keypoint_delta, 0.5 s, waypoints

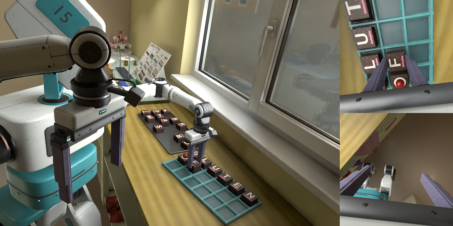R -118 356 435, 0 100 0, -49 0 -87, 128. L 181 682 972, 0 100 0, -81 0 -59, 44. Base. Camera 726, 4 42 91, 99 -10 0

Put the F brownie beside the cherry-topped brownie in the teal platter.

R500500500 L499509500498500496507500503 B500500500
